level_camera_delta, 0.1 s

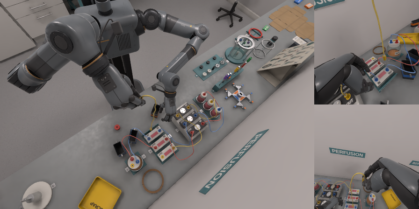R -35 408 196, 40 90 17, 38 1 -93, 0, tips 17 43 123, 25 63 127, 6 36 115, -14 43 56. L 79 820 288, -29 95 -12, -39 0 92, 31, tips 17 -23 124, 26 -71 124, 6 -71 124, -13 -40 67. Base. Camera 1780, 5 92 40, 100 -6 0

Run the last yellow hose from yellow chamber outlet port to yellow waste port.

R500500500t508539475i497458477m500497497r500500500 L496501490499505501501t500500500i500500500m500500500r500500500 B500500500
